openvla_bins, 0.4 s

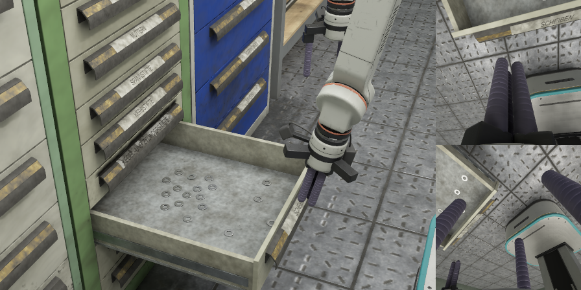R 286 -183 1470, 0 84 54, 40 -49 77, 116. L 183 106 1197, -18 79 59, 40 -49 77, 9. Camera 923, 0 -84 -54

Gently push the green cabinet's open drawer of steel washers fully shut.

128 128 128 128 128 128 255 149 171 178 138 113 150 0
